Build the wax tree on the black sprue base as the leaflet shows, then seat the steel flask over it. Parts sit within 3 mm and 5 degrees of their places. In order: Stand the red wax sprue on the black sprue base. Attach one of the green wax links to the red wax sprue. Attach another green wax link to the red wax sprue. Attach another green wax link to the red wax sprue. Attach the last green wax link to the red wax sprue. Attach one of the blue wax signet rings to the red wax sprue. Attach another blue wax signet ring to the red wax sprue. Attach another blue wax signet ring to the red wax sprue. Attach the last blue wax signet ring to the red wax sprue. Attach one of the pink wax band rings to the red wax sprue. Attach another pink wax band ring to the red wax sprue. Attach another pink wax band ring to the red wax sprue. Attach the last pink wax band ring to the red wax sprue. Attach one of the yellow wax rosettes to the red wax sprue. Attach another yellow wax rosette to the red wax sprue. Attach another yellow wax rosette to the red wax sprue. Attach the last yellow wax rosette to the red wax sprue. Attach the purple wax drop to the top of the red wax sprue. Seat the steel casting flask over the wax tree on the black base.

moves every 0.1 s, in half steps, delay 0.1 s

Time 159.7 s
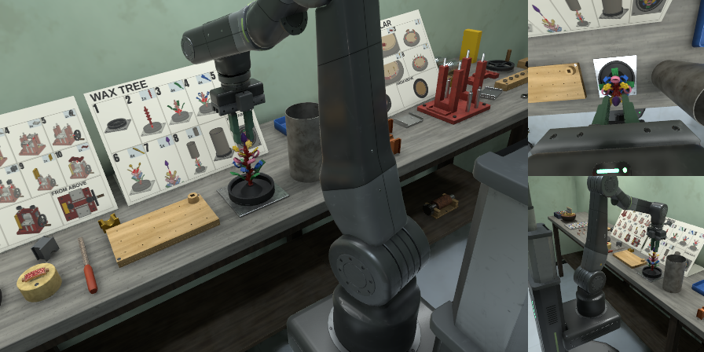C534 R474605452500600498587501549024e515509379

hold
R500488500
R502470501
R510450502500502500540
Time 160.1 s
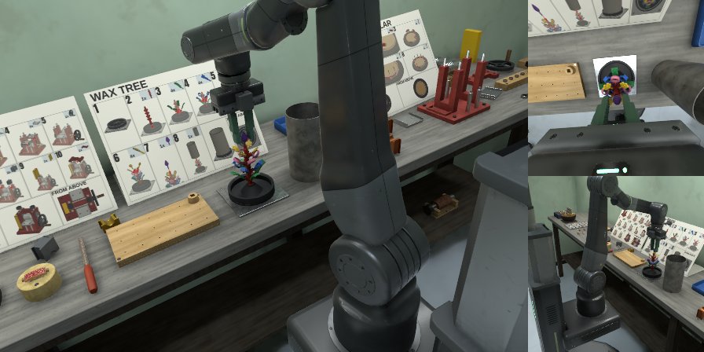C534 R474604452500600498587501549024e515509379

R524432506500506500540
R552432511500512500540
R588446514502518501540
R607468524502522501540
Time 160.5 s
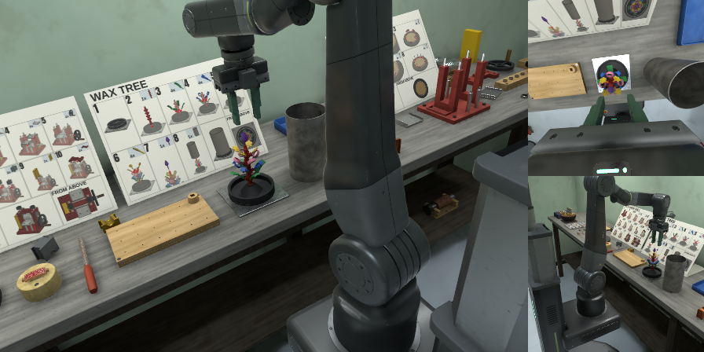C534 R479592453500600498590501545051e519508375

R606490548501526498540
R592510564501526498536
R580526567501522498500
R566528554501516498500
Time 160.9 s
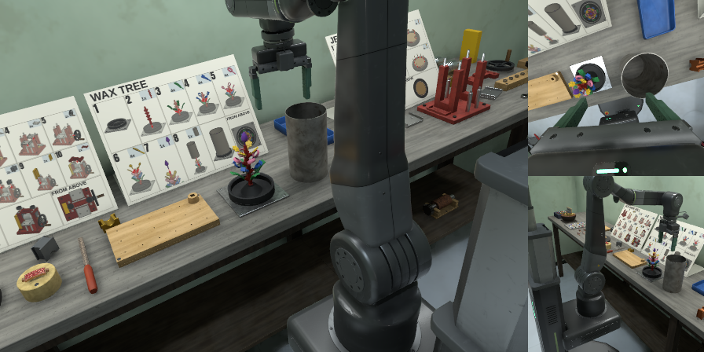C534 R500588463499600499596501528110e523508376

R549524537501510498500
R531516518
R515508507
hold
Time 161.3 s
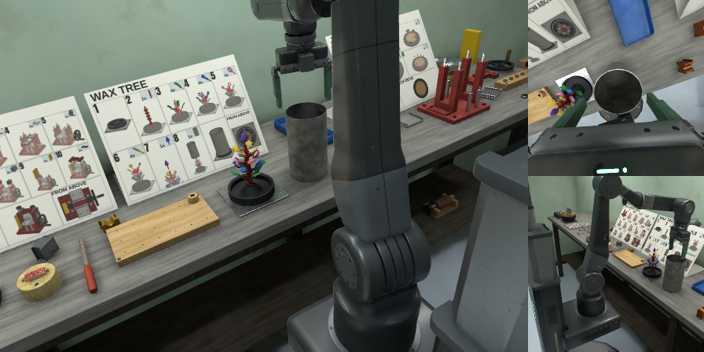C534 R511593471500600499598500520110e522509383

R498500499502502501500
hold
R501498498500500500500
R501510498
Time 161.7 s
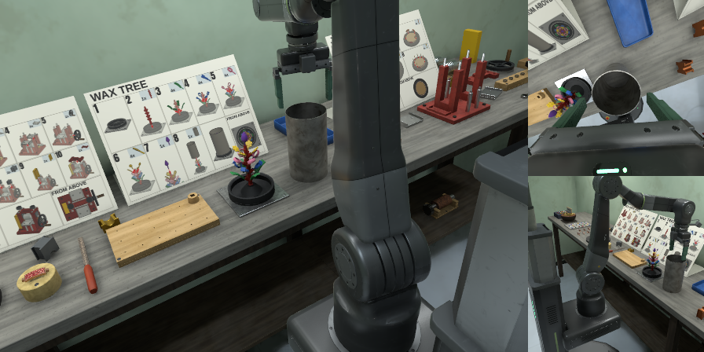C534 R512594472500600500598500519110e523509383

R501532498
R501546498
R500550500
R500546500
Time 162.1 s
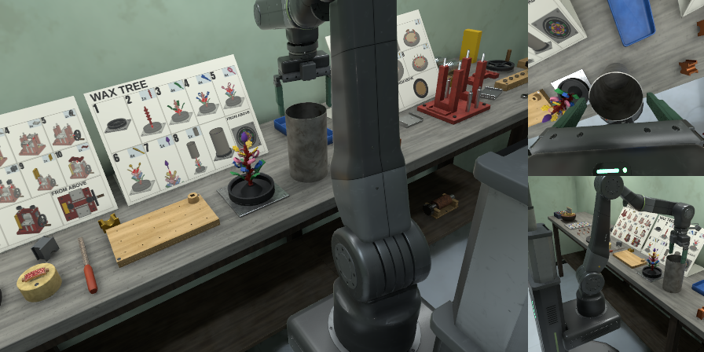C534 R512599471500600500598500520110e522509385

R501542498
R501530498
R499514497
R499502497500500500460
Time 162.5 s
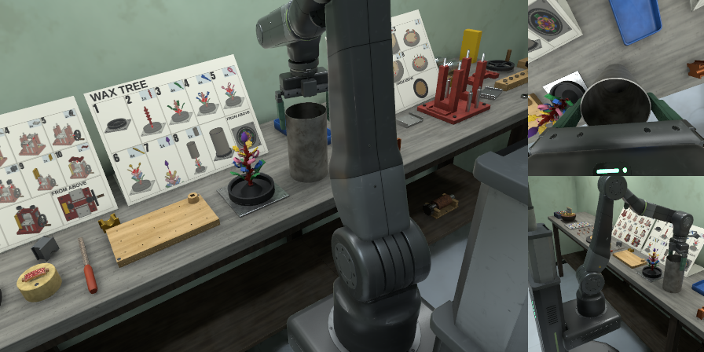C534 R512608472500600500598500520110e521510389

R501498498500500500460
R501498498500500500460
hold
R501498498501500498460
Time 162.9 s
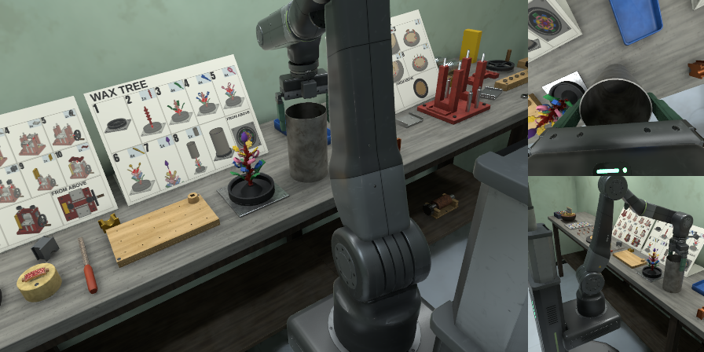C534 R512609472500600499598500520102e521510389

R501498498501500498490
R501490498500500500490
R500472500500500500490
R500446500
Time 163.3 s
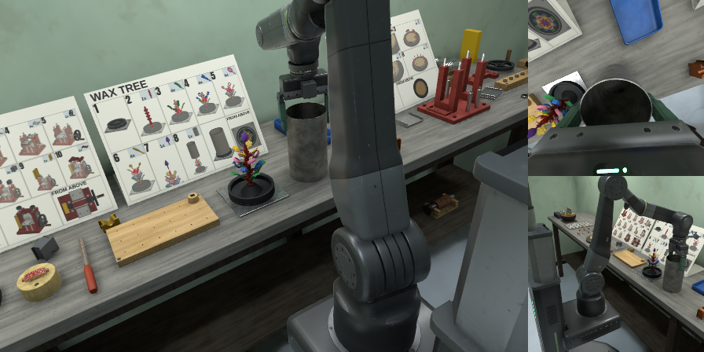C534 R512609471500600499598500520102e521510389

R501424498
R499400497
R497382497
R490374493
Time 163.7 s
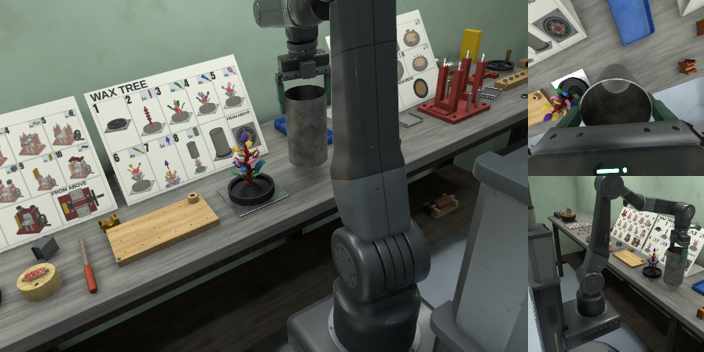C534 R512594472500600499598500520102e522509384

R483374490
R470382484
R455396478
R436422467
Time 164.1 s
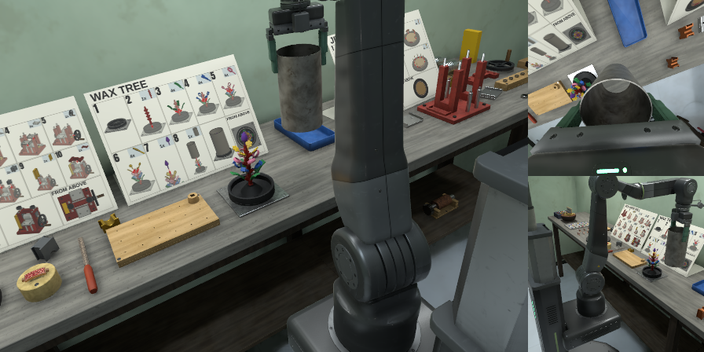C534 R508569470500600499598500520102e523508379

R419454457502500501500
R405480448
R395496446
R402510449
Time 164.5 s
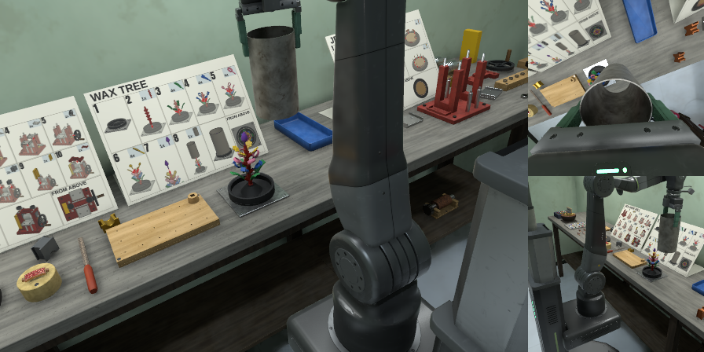C534 R492558461500600500598500519102e522507374

R422528458
R450540471
R473546486
R492534494
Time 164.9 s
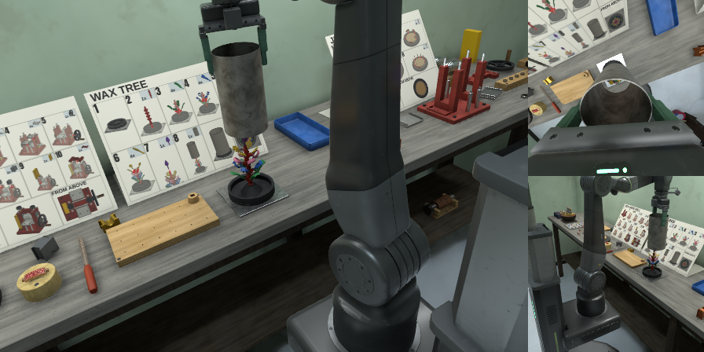C534 R475564453500600500598500520102e521507372

R499514497
hold
hold
R501516498
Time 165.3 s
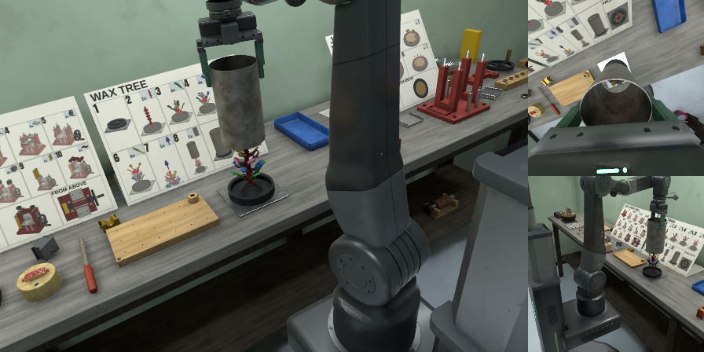C534 R474569452500600500598500519102e520507372

R501536498
R501548498498500499500
R501548498
R501542498
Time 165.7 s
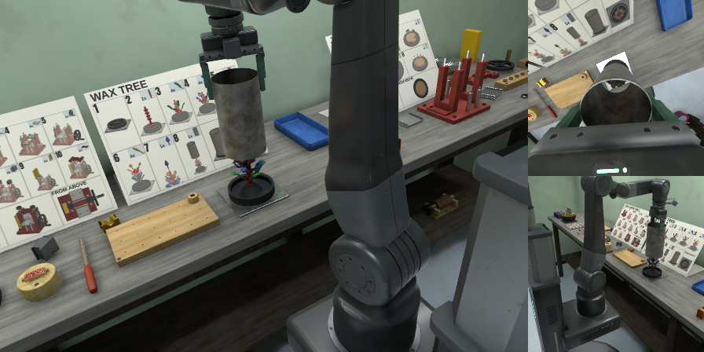C534 R473578452500600499598500520102e520507373

R502532496
R502516496
hold
hold
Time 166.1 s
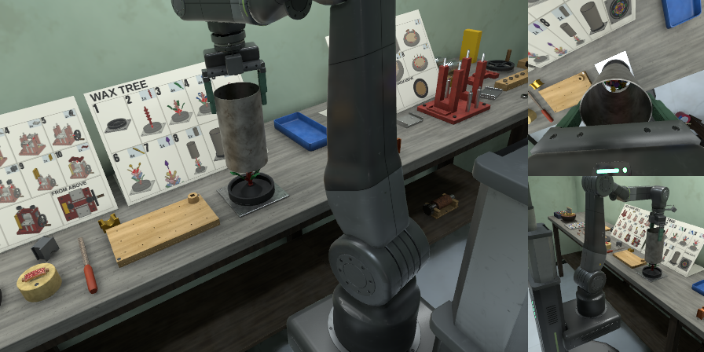C534 R474584452500600499598500519102e519508374

hold
R503502499
R503510499
R501514498
R501516498
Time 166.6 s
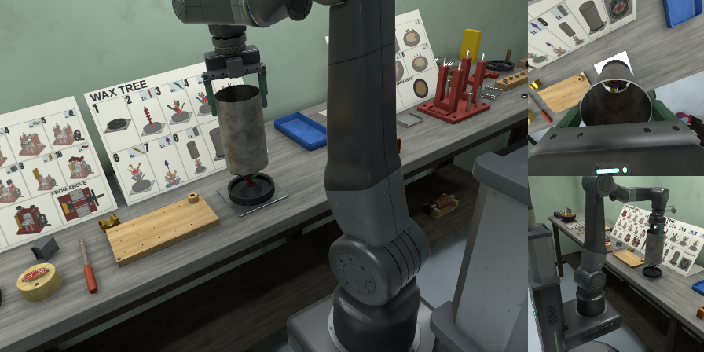C534 R474586452500600499598500519102e519508374

R501518498
R501522498
R501528498
R503534499
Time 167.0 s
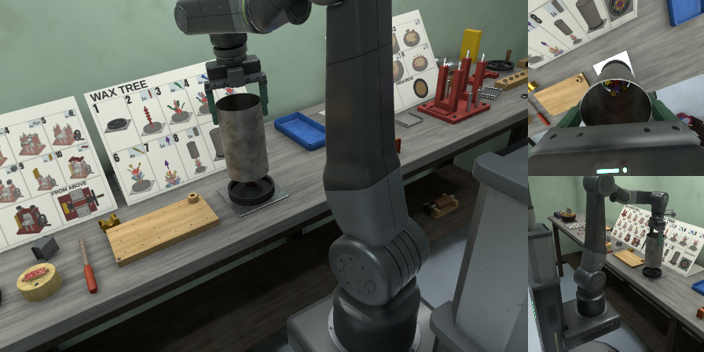C534 R473592452500600499598500519102e518508375

R503534499
R502532496
R501520498500498500500
R501508498500496500500
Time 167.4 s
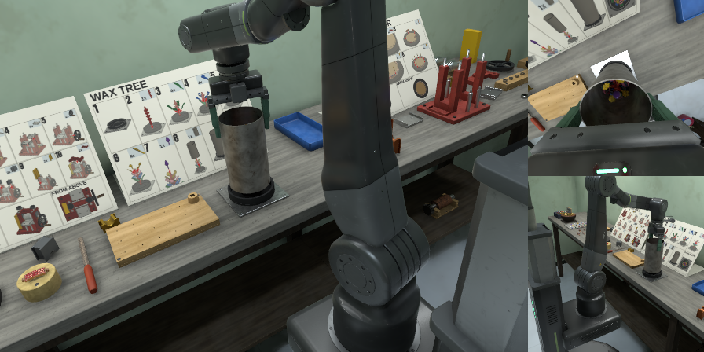C534 R474600452500600499598500520102e516508377

R503500499500490500500
R501500498500484500500
R501500498500480500500
R501500498500476500500
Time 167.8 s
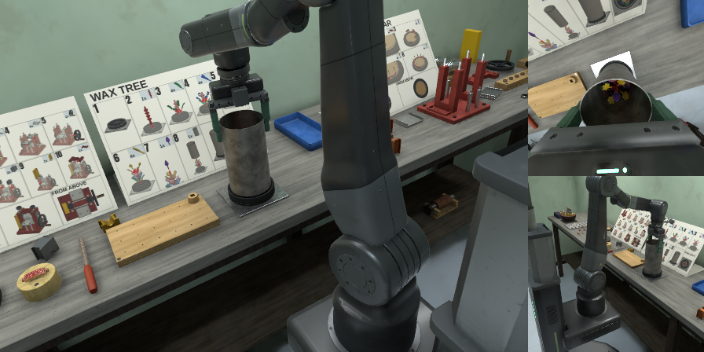C534 R474602452500600499596500528102e516508378

R503500499500474500500
R503502499500474500500
R501504498500478500500
R501506498500482500500
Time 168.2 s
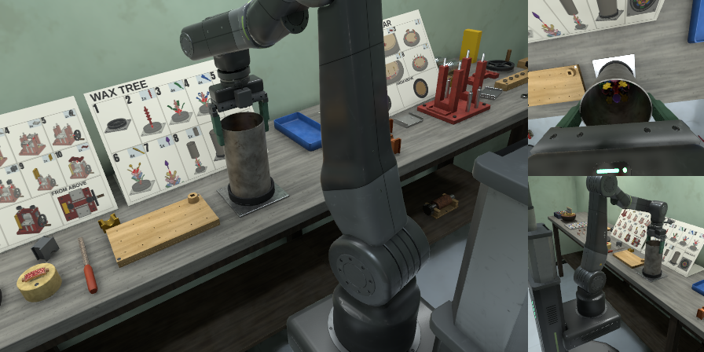C534 R474603452501600499589500546102e515509378

R501508498500490500500
R503510499
hold
R501498498
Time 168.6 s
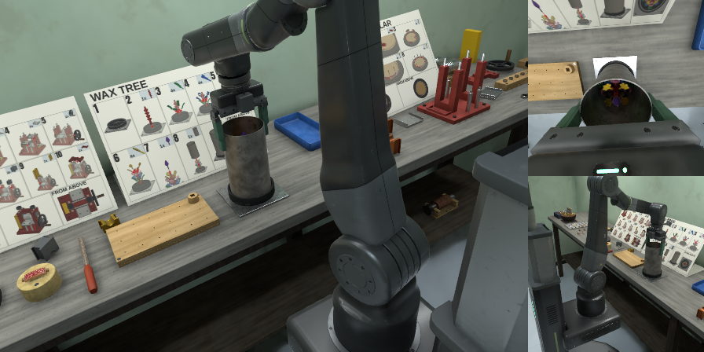C534 R474606452501600499586500551102e515509379

hold
hold
R501500498500498500510
hold
R501500498500500500500
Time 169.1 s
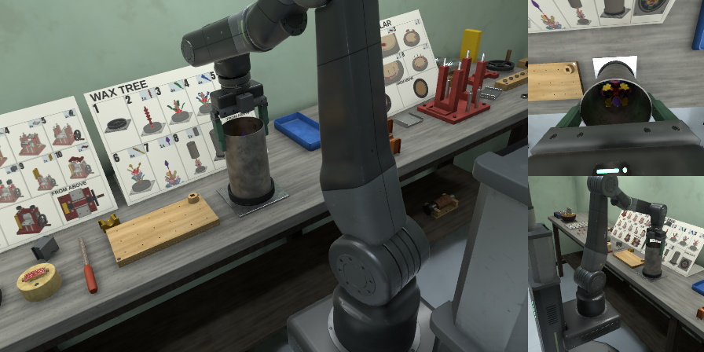C534 R474606452501600499586500552102e514509379

hold
R501496498
R501478498
R501456498
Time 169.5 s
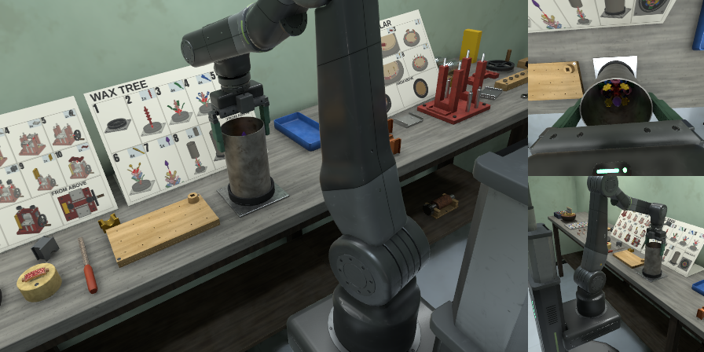C534 R474606452501600499586500552110e514509379

R503436499
R503426497
R508430486
R514438473
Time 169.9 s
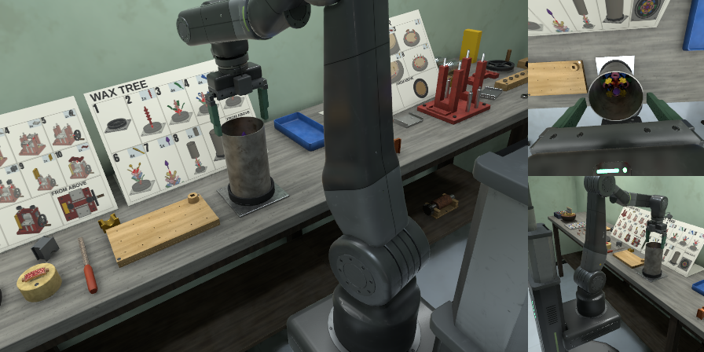C534 R474593452501600499586500552110e518508375

R518456464
R521472463
R515488476
hold
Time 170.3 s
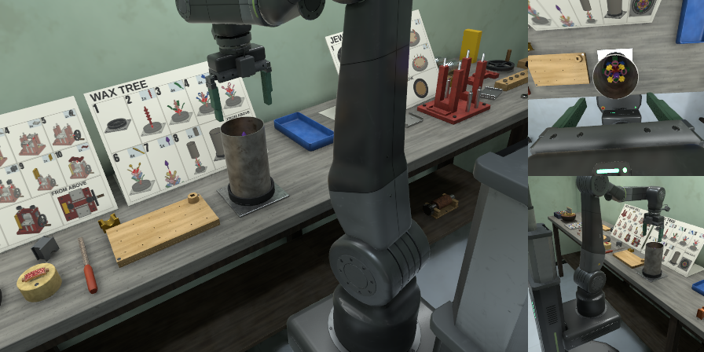C534 R477584445501600499586500552110e524507368

hold
hold
hold
hold
